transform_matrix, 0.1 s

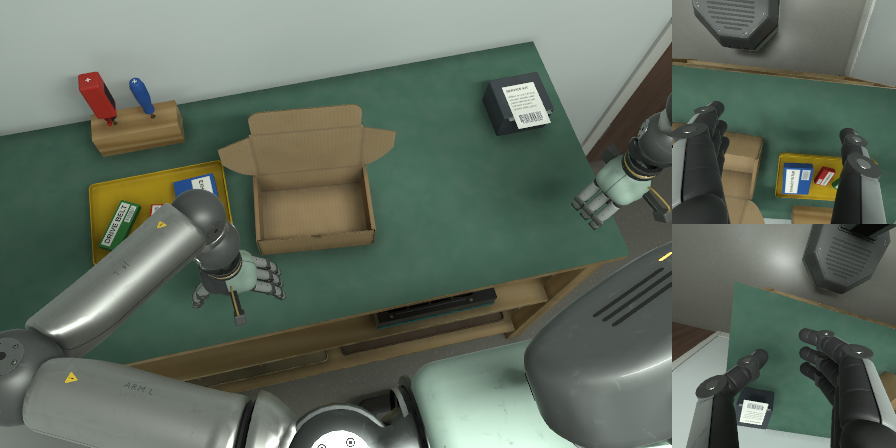R 407 -341 1024, 0 1 -100, -34 94 1, 36, tips 0 -28 145, 23 26 147, 0 26 147, -23 26 147. L 403 341 980, 0 0 -100, -2 100 0, 126, tips 0 76 145, 23 -74 146, 0 -74 146, -23 -74 146. Base. Camera 46 241 2004, 40 -9 -91, -22 -98 0
right matrix: -0.939 -0.344 0.004 0.407 -0.344 0.939 0.011 -0.341 -0.008 0.009 -1.000 1.024; gripper: 0.036; thumb: 0.000 -0.028 0.145; index: 0.023 0.026 0.147; middle: 0.000 0.026 0.147; ring: -0.023 0.026 0.147
left matrix: -1.000 -0.023 -0.002 0.403 -0.023 1.000 -0.005 0.341 0.002 -0.005 -1.000 0.980; gripper: 0.126; thumb: 0.000 0.076 0.145; index: 0.023 -0.074 0.146; middle: 0.000 -0.074 0.146; ring: -0.023 -0.074 0.146
base: 0.000 0.000 0.000

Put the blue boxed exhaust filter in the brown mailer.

right matrix: -0.939 -0.344 0.004 0.407 -0.344 0.939 0.012 -0.342 -0.007 0.010 -1.000 1.024; index: 0.023 0.026 0.146
left matrix: -1.000 -0.022 -0.002 0.403 -0.022 1.000 -0.004 0.341 0.002 -0.004 -1.000 0.980; thumb: 0.000 0.075 0.145
base: 0.007 0.027 -0.013
